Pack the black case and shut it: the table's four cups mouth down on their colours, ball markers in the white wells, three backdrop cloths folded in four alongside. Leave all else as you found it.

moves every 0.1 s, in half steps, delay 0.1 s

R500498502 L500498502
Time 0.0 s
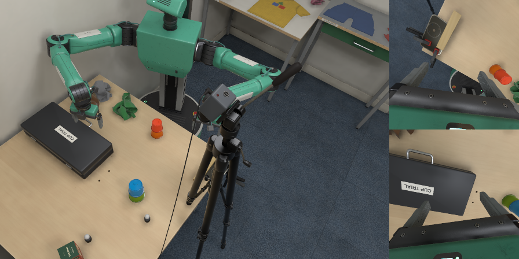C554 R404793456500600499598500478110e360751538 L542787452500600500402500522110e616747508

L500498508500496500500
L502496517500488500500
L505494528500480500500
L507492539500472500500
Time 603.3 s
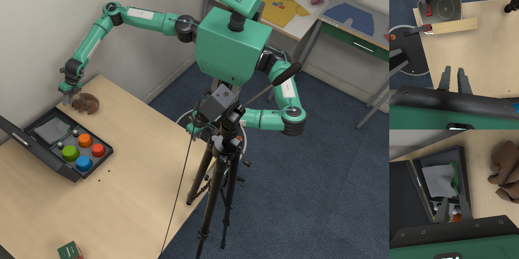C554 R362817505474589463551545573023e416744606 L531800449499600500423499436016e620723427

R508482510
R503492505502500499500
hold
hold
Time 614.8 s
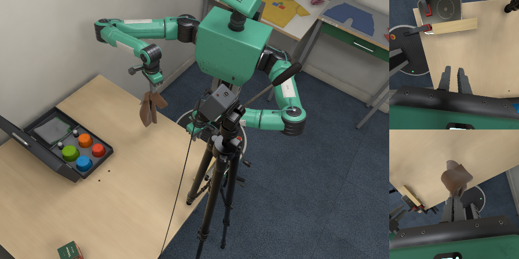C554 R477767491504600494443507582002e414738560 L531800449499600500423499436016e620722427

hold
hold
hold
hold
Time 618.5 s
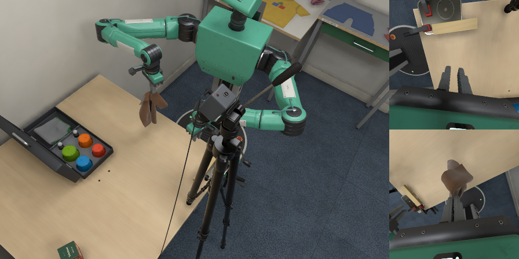C554 R477767490504600494442507581002e416738561 L532800449499600500423500436016e620722427

R511498472500494500500 L518498484500494500500 B494501486
R512498470500494500500 L521498481500494500500 B493502484
R513498466500494500500 L522498479500494500500 B493502483
R514498462498492501500 L524500477500492500500 B492502482
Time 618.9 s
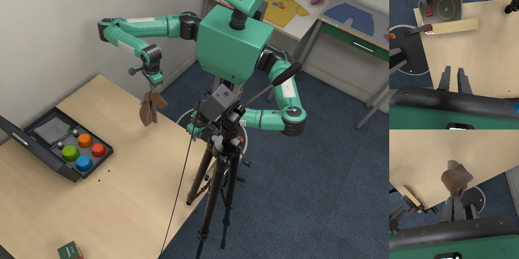C554 R477767491504600495442506581002e419738563 L532800449500600500423500436016e620723427

R515498458498492501500 L525498475500492502500 B492502481
R515500458500492500500 L525498475498492501500 B491502479
R515498456500490500500 L528498472498490500500 B491502478
R516498454500490500500 L528498472500490500500 B490502477
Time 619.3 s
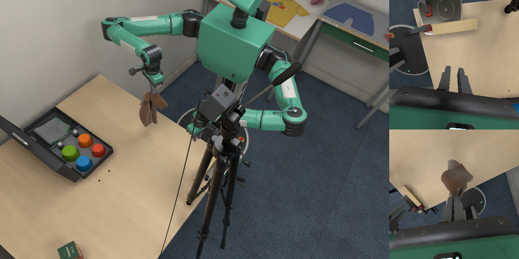C554 R477767490504600495442506581002e424738566 L532800449499600500423499436016e620723427

R516498452498490500500 L530498470500490500500 B490503477
R517498451498490500500 L530498470500490500500 B489503476
R518498451500490502500 L533498469500490500500 B489503475
R518498451500490502500 L533498469500490500500 B489502475
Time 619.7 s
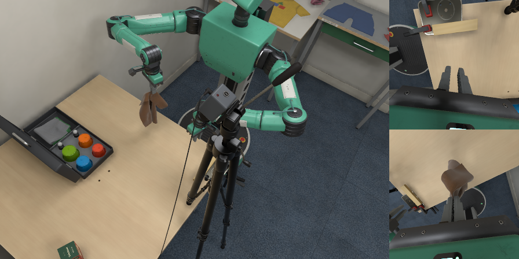C554 R477767490504600494442507581002e429738570 L532800449499600500424499435016e621724427

R517500449500490500500 L531500468500490500500 B489503474
R515498448498490500500 L531498468500490500500 B489503475
R517498449498490500500 L531498468500490500500 B489503475
R519498449500490500500 L532498471500490500500e529498501 B489502475
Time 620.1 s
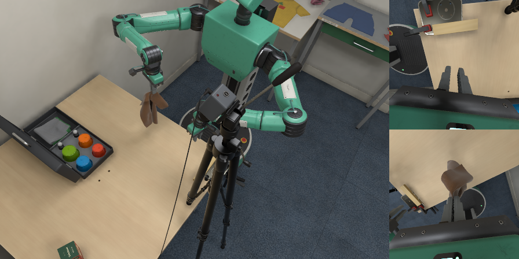C554 R477767490504600494442507581002e436738574 L532800449499600500424499436016e622724427

R517498451500490500500 L530500470498490500500 B489503474
R515498450498490501500 L530498470498490500500 B489503475
R514498452498490501500 L530498470500490500500 B490503476
R516498454500490500500 L530498472500490500500 B490502477
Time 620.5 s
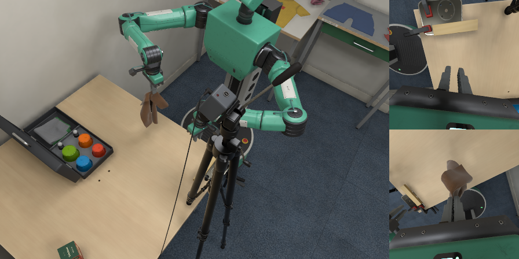C554 R477767490504600494442507581002e443737577 L532800449499600500424499436016e622724427

R515498456500490500500 L525498473500492500500 B490502478
R515498458500492500500 L525498475500492500500 B491502479
R514498462498492501500 L524498477500492500500 B492502480
R512498462498492501500 L522498477500492500500 B492502481
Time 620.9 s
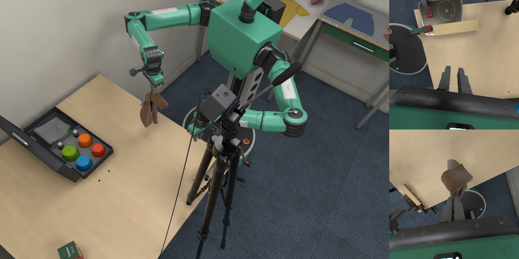C554 R478767490504600495442506581002e450736579 L533800449499600500424499436016e622725427

R511500466500492500500 L520498478500492500500 B492502482
R512498470500494500500 L519498482498494500500 B493502483
R509498473498494500500 L518498484498494500500 B493502485
R506498475498494500500 L516498485e512494501 B494501487
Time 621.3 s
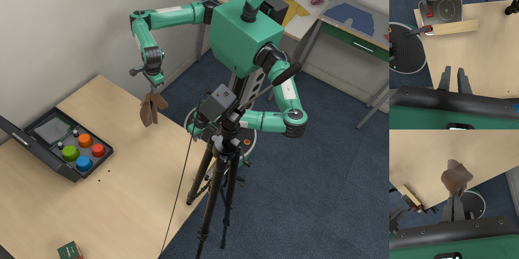C554 R478767490504600495442506581002e456736581 L532800449499600500423499436016e622726427

R507498479 L514498487500496500500e510496500 B495501489
R506496483500496502500 L511496490500496500500 B496501491
R503498486 L510498492500496500500 B496501492
R507498489500496500500 L509498496 B497501494
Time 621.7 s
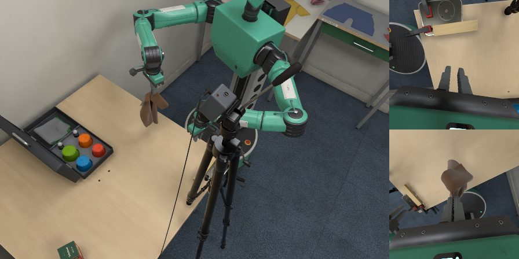C554 R478767490503600494442507581002e459735582 L533800449499600500423499436016e622725427

R503498497 L504498499500498500500 B498501495
R502498500 L502498500
hold
R500498502
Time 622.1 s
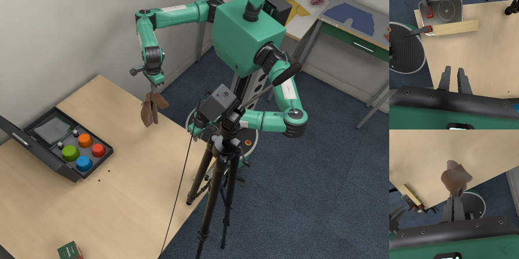C554 R478767490504600494442507581002e460735582 L533800449499600500424499436016e622725427

hold
R501498502
hold
hold
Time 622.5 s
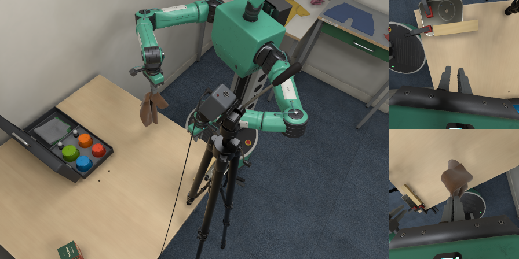C554 R478767490504600494442507581002e460735582 L533800449499600500424499436016e622725427

hold
hold
hold
hold
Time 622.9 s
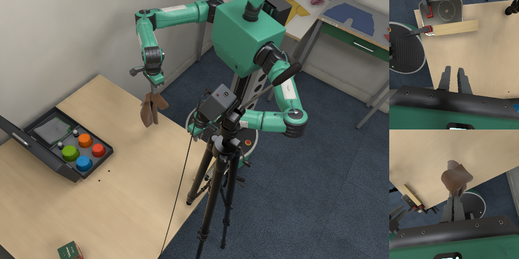C554 R478767490504600494442507581002e460735582 L533800449499600500424499436016e622725427

hold
hold
L497500505505498505500
L491502510510498511500
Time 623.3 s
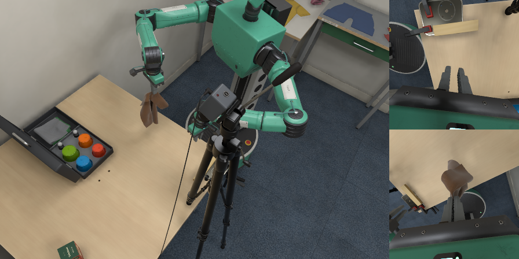C554 R478767490504600494442507581002e460735582 L533800449499600500424499436016e623726427

L488506514515496516500
L485508517518496519503
L483508518519496521500
L483506518519496521500
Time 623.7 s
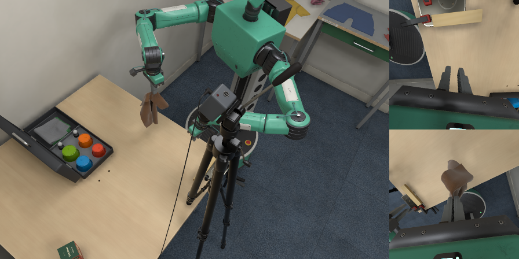C554 R478767490504600494442507581002e460735582 L530802451487598512425498433019e628730427

L483506518519496521500
L483508518519496521500
L481508518519494521500
L482506516521494522500
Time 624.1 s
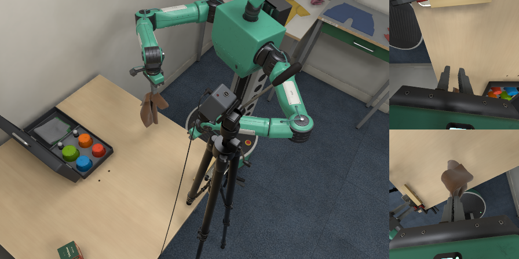C554 R478767490504600494442507581002e460735582 L526804455472593525428496431019e633735427

L483504516521496522500
L485506519519496521503
L483506516519496521500
L483504516519496521500
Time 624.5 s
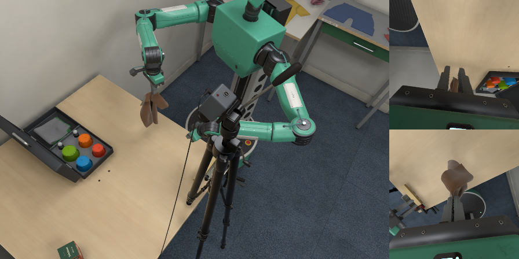C554 R478767490504600494442507581002e460735582 L522805458457583536431496428022e637740427

L483504516519496521500
L483504516519494521500e510524502
L483504516521494524500e505526503
L483504516521496524500e507532504
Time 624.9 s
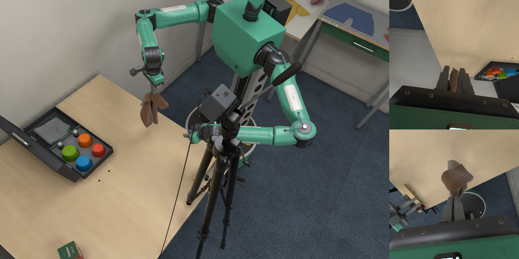C554 R478767490504600494442507581002e460735582 L519807461444569546434496425022e640745428

L483504516519496521503e503540505
L486504515520496519500
L486502515519494521500
L484502515519494521500
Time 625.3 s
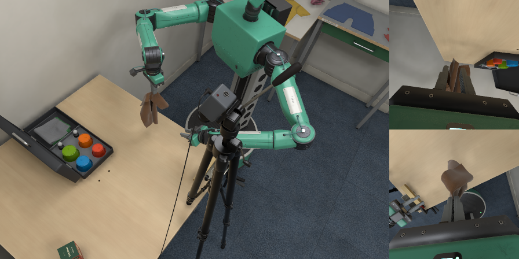C554 R478767490504600494442507581002e460735582 L515808463434552553436498423025e642753429

L484502515519496521500
L486504515519496521500
L489504512516496518500
L491500510513496514500
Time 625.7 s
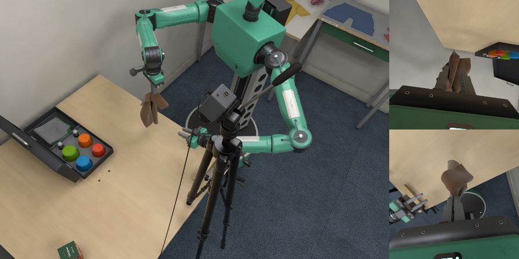C554 R478767490504600494442507581002e460735582 L512809466425534557439500421025e643764432

L496498507508498508500
L499498504
hold
hold
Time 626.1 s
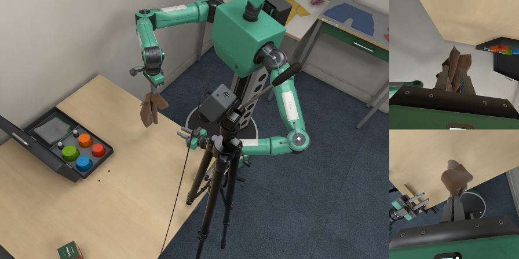C554 R478767490504600494442507581002e460735582 L511809467423527558440500420025e643767433

hold
hold
L499498504
hold
L499498504
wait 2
R501496504500494500500
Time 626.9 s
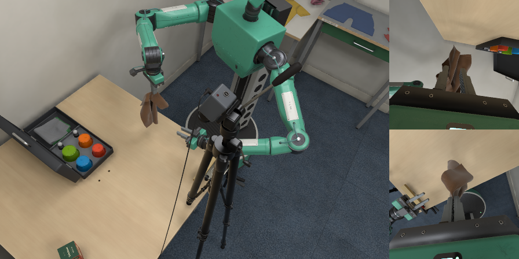C554 R478767490504600494442507581002e460735582 L511809467423527558440500420025e643767432

R501494504500488500500
R501492502498482501500 L499496504
R501490502498478501500 L499496504500500502500
R500490502500474502500 L499496506
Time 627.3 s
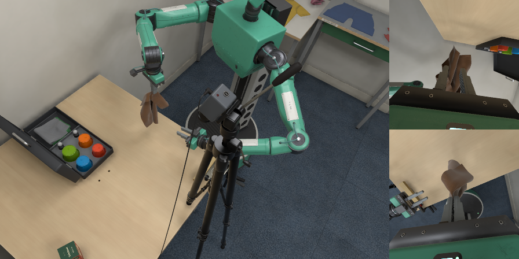C554 R478766490504600494434507575002e460734582 L511809467423527558440500420025e643767432

R499490504500474502500 L497496503501498502500
R501492502498474501500 L497496503
R501490504498476501500
R501490504500476500500 L499496504501500502500
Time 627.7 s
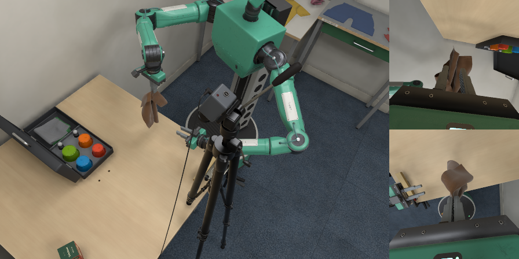C554 R478765490504600494421506561002e461733582 L510809467422526557441500420025e643768433

R501490504500474500500 L497496503
R501492502498474501500 L497496503
R501490502498476501500 L497496503500498502500
R501490504500476502500 L499496506
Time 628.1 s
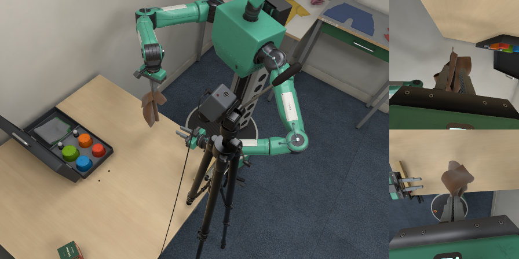C554 R478763490504600494411506546002e461733582 L510808467422524557441500419025e643769433

R501490504500474502500e502484499 L499496506501500502500
R500490502498474501500e501470504
R500490502498476501500
R499490504500476502500 L497494503500498502500
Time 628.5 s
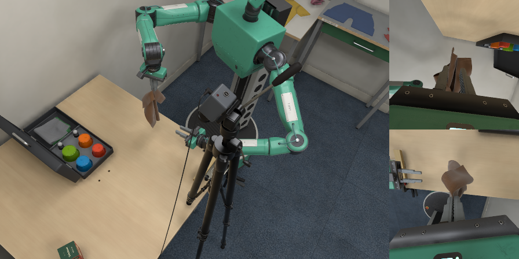C554 R478761490504600494404505529002e461728583 L509808468421523557441500419025e643770433

R501492504500474500500 L497496503501498502500
R501490502498474500500
R501490502498476501500 L499496504
R501490504500476502500 L499496506500500502500
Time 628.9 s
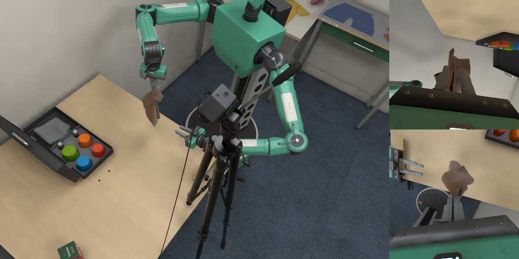C554 R478760490504600494401505511002e461728582 L509808468421522557442500419025e643771433

R501490504500474502500 L497496505501500502500
R501490504500474502500
R500490502498476501500 L497496503
R500490502498476501500 L499496504500498502500
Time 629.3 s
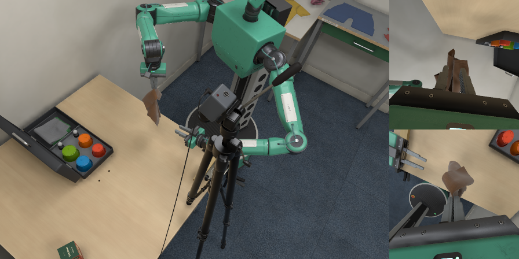C554 R478758490504600495400503493002e461727582 L508807468420520557442500419025e642772434

R501490504498474501500 L499496504
R501490504500474502500 L499496504501500502500
R501490502500476502500
R501492502500476500500 L499498504
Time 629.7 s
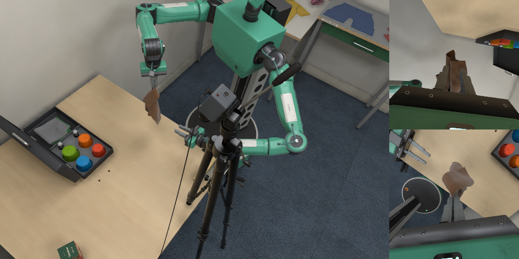C554 R478756490504600494403502475002e461726582 L508807469420519557442500418025e643773434

R501490504498476500500 L499496504501498502500
R501492504498478501500
R501492504500484502500 L499496504
R501496502500492500500
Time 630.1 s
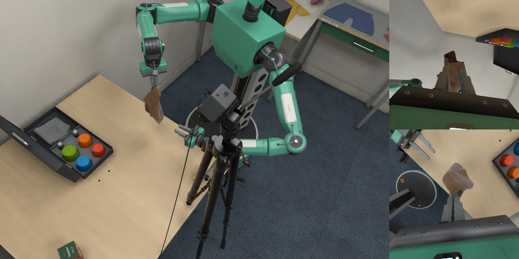C554 R478755490504600494409501460002e461726582 L508807469419517556443500418025e643773434

hold
hold
hold
hold
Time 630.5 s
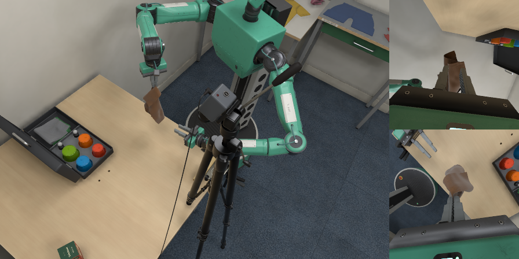C554 R478755490504600494409501458002e462726582 L508807469419517556443500418025e643773434

hold
R500498506
R498498508
hold
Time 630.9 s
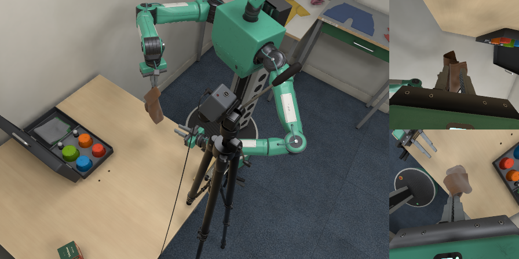C554 R478755490504600494409501458002e461726582 L508807469419517556443500418025e643773434

hold
hold
hold
hold
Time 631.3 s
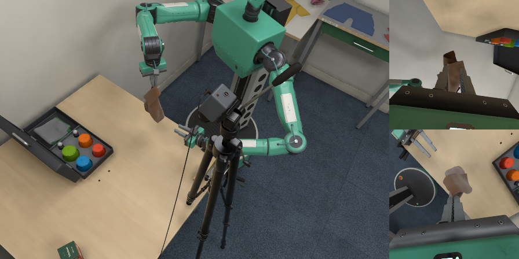C554 R478755490504600494409501458002e461726582 L508807469419517556443500418025e643773434

R501498504
hold
hold
hold
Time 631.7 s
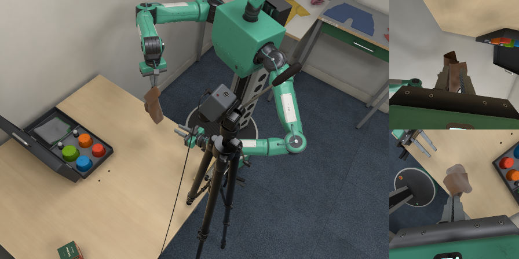C554 R478755491504600494409501458002e461726582 L508807469419517556443500418025e643773434

hold
hold
hold
hold
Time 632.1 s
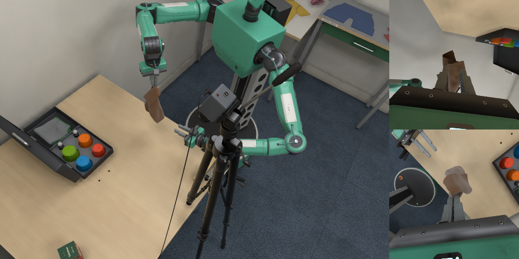C554 R478755491504600494409501458002e461726582 L508807469419517556443500418025e643773434

hold
hold
hold
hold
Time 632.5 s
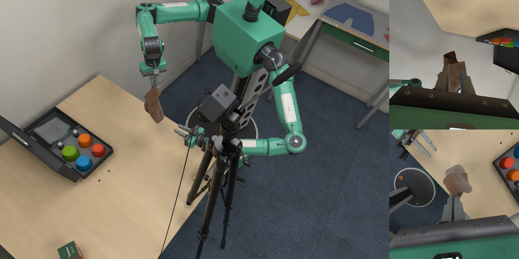C554 R478755491504600494409501458002e461726582 L508807469419517556443500418025e643773434

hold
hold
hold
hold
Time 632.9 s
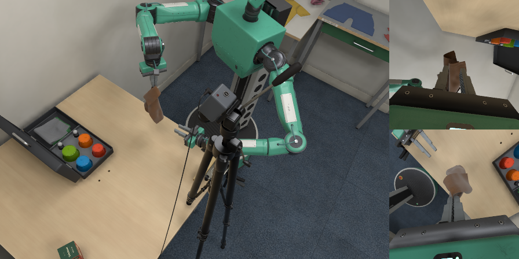C554 R478755491504600494409501458002e461726582 L508807469419517556443500418025e643773434

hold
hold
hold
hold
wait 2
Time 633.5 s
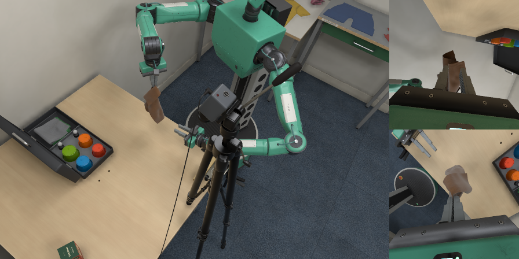C554 R478755491504600494409501458002e461726582 L508807469419517556443500418025e643773434

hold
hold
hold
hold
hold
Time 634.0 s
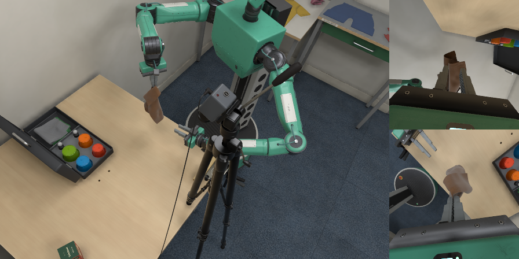C554 R478755491504600494409501458002e461726582 L508807469419517556443500418025e643773434

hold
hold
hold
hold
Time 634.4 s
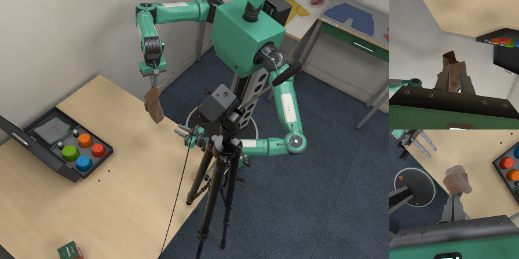C554 R478755491504600494409501458002e461726582 L508807469419517556443500418025e643773434

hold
R500498502500494502500
R500498500500486502500 L499498504
R500498498500480502500 L499498504501502502500
R501496496498478500500 L499498504e492500500
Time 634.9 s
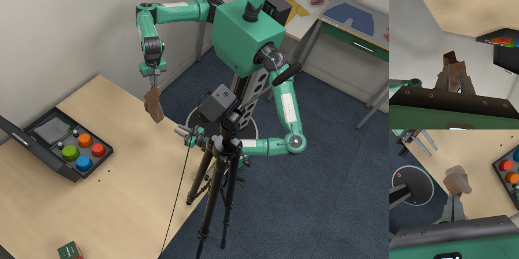C554 R478755490504600494413500450002e462726582 L507806469419517557442500418025e642774434

R499496496498476501500 L499498504e494500500
R499496498498474501500 L499496504501500502500e494502500
R499498498500474502500 L500498506e495510503
R499496498500476502500 L499498504e495508503
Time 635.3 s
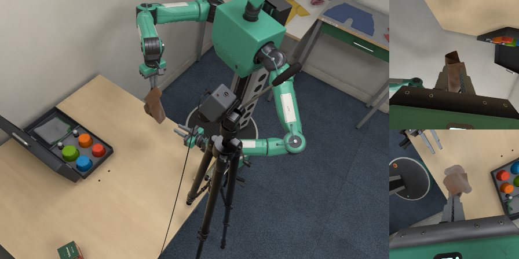C554 R477755489504600494423499436002e462725581 L507806469419515557442500419025e642774435

R499496496500476502500 L499498504501502502500e493508502
R499496498498474501500 L499498504
R499498498498474501500 L499498506
R499498498500474502500 L499498506501500502500
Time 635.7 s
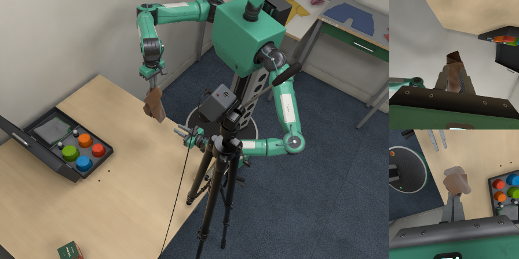C554 R477754487504600494436498423002e463725580 L507807470420514558441500419025e642775435

R501498496500476500500
R501496496500476500500 L499498504501502502500
R499496496498474501500 L499496504501502502500
R497496497498474501500
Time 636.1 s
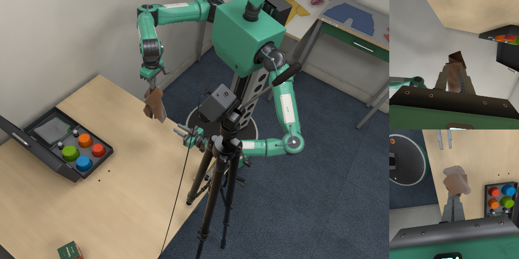C554 R477754486504600495451497413002e464725578 L507806470420511559441500420025e641776435

R499496498498474501500 L499498504501500502500
R500496498500476502500 L499498504
R501496496500476502500 L499498504501502502500
R499498496500474502500
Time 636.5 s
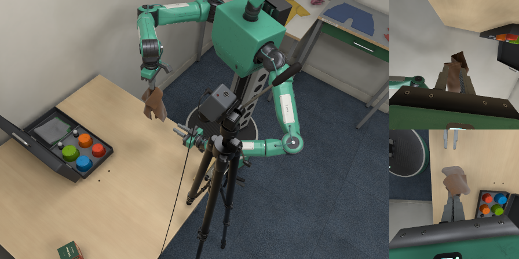C554 R476754484504600495468496405002e464725577 L506806470420510560440500420025e641777436

R499498496498474501500 L499498504501502502500
R499496498498474501500
R499496498498476501500 L499498506501500502500
R499496498500476502500 L499498506501500502500
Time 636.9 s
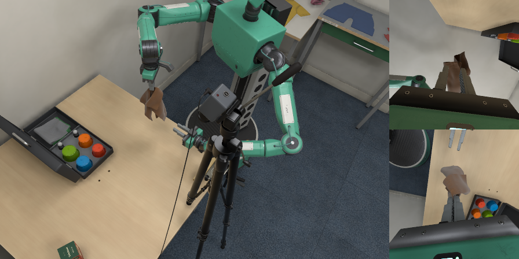C554 R476753483504600494486495401002e465725576 L506806470421508560440500420025e640778436

R499498496500474502500
R499498496500474502500 L499498504501502502500
R499496496498476501500
R499496498498476501500
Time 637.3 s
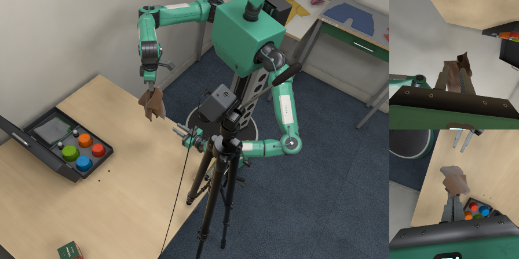C554 R476753481504600494504494400002e466724574 L506807471421506561439500421025e640780437

R499496498500474502500 L501498504501500502500
R500498498500474502500
R501496496500474502500 L499498504501502502500
R499496496498476500500
